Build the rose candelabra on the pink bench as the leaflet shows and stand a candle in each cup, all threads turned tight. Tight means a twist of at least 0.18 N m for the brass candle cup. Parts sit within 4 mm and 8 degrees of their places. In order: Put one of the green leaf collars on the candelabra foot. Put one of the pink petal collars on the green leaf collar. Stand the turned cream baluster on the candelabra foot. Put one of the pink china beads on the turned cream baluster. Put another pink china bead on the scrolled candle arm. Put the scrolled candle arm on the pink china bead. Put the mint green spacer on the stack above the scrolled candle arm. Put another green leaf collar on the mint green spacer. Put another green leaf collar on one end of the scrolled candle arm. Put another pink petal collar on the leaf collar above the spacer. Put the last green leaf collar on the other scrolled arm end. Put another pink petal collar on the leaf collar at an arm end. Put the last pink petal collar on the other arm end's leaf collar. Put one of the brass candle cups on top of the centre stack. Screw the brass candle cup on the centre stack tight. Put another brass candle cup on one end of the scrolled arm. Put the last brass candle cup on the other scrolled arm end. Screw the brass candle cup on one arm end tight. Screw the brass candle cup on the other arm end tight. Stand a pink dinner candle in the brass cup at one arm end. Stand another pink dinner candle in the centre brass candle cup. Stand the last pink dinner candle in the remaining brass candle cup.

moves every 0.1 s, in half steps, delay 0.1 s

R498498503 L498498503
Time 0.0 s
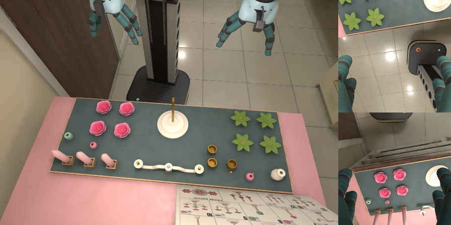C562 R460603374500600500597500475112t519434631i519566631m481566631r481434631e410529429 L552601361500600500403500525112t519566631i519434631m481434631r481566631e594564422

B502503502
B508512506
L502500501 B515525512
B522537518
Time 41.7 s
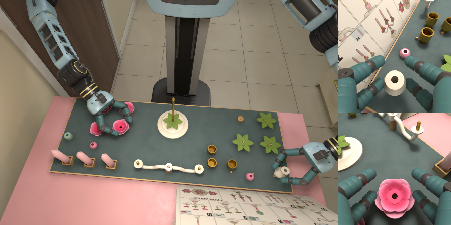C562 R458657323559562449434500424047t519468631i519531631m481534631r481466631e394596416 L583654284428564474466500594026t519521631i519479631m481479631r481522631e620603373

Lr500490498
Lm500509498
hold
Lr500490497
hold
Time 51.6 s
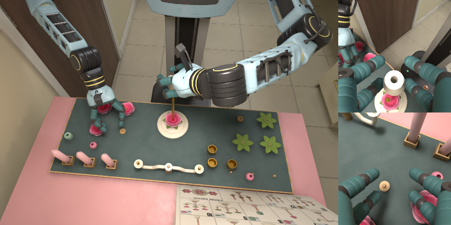C562 R446656321519579442405501469040t519472631i519528631m481528631r481472631e393592414 L500614339451565558576500565026t519521631i519479631m481478631r481521631e586592355

R420508421511526505500
R441504433508520503500
R465502452
R484500474
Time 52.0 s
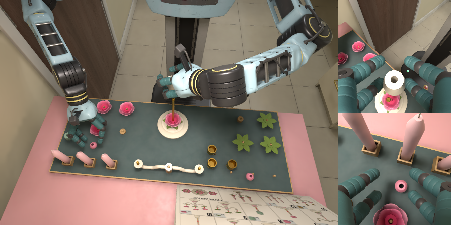C562 R434658309511583445402501482040t519472631i519528631m481528631r481472631e396594407 L500614339451565558576500565026t519521631i519479631m481479631r481521631e586592355

hold
R500498500499502502500 Lr500486495
hold
hold
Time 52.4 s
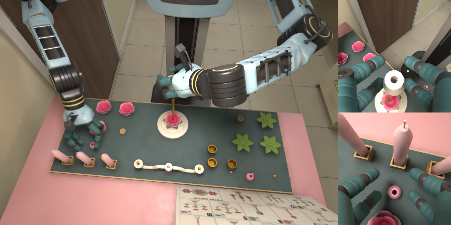C562 R433657308510583445402500483040t519472631i519528631m481528631r481472631e396594406 L500614339451565558576500565026t519521631i519479631m481479631r481521631e586592355

hold
hold
Lm500515494
R504498501 L505498503
hold
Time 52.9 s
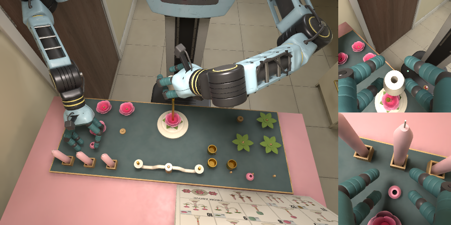C562 R433658308510583445401500483040t519472631i519528631m481528631r481472631e396594406 L500614339451565558576500565026t519521631i519479631m481479631r481521631e586592355

Lm500515495
hold
hold
R502512501 L505500489
R503524499 L507502476
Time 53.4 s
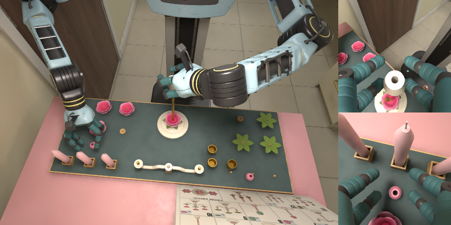C562 R433658308510583444401500483040t519472631i519528631m481528631r481472631e396594406 L500614339451565558576500565026t519521631i519479631m481479631r481521631e586592355

R503534499 L510504468
R503534499 L508504471
R502530501 L505508482500500500500r500485496e485492497
R502522501t500506500i500494500m500494500r500506500 L503512492m500515496
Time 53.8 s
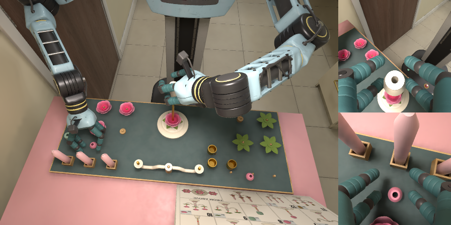C562 R433664307510583445401500483040t519472631i519528631m481528631r481472631e397596405 L501615334451564558576500564026t519521631i519479631m481479631r481521631e583591354

R502512501t500502500i500498500m500498500r500502500 L503516499
Rt500504500i500493499m500493499r500507499 L503516502
Rt500505500i500495500m500495500r500505500
Rt500505500m500495500r500505500
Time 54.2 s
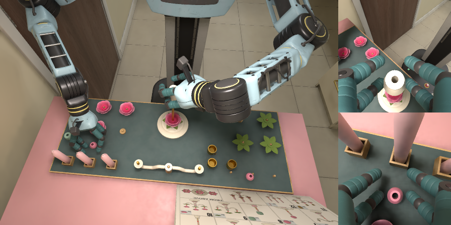C562 R433666307510583445401500483027t519478631i519521631m481521631r481479631e398597404 L501618333451564558576500565026t519521631i519479631m481479631r481521631e583592354

Rt500505500i500496500m500496500r500504500 Lr500484495
Rt500501500i500499500m500499500r500501500
Rt500504499i500494498m500494498r500506498
hold
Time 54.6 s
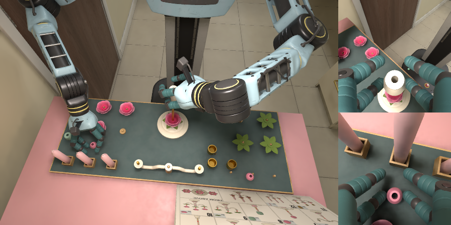C562 R433666307510583445401500483022t519481631i519519631m481519631r481481631e398597404 L501618333451564558576500565026t519521631i519479631m481479631r481521631e583592354

Rm500494498r500506498
Ri500497500m500495499r500505499 Lr500484494
R503492502i500498500 Lm500515495
R503486502i500499500
R502476501
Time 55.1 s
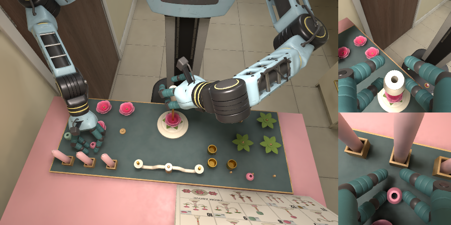C562 R434665307510583444402500483014t519484630i519514629m481518631r481482631e398597405 L501618333451564558576500565026t519521631i519479631m481479631r481521631e583592354

R501470503
R502466501
R503468502
R503476502
